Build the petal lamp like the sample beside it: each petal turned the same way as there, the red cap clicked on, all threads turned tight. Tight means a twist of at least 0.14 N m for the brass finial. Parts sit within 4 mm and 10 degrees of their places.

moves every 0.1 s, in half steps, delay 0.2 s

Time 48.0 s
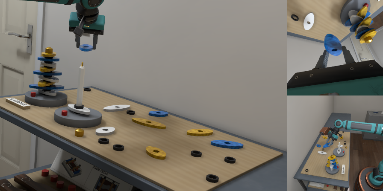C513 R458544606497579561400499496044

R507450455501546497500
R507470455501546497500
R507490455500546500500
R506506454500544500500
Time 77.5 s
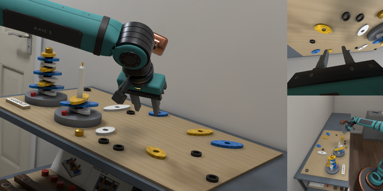C513 R517573510524578558408500538042

R606538420499510498500
R606538420499510498500
R606538420498510501500
R602536423498510501500
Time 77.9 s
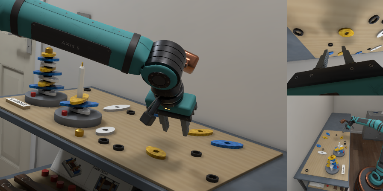C513 R536580496527578556410500543042

R588532434497510499500
R570524446499508498500
R539512468
R516504485
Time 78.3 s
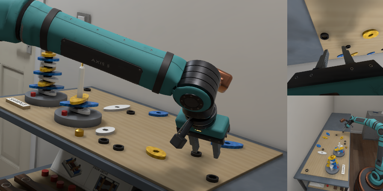C513 R553586483529579554412500548042

hold
hold
hold
hold
R497496502
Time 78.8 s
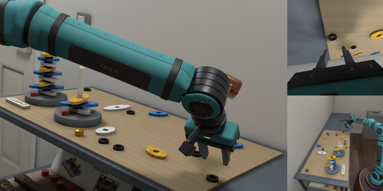C513 R555587481530579553413500549042

hold
R498494504
hold
R498496501
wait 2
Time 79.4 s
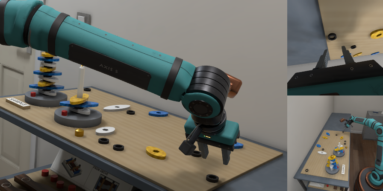C513 R555587482530579553413500549042

R498528501
R500556500
R500570500
R500558500
R497530499
R497510499
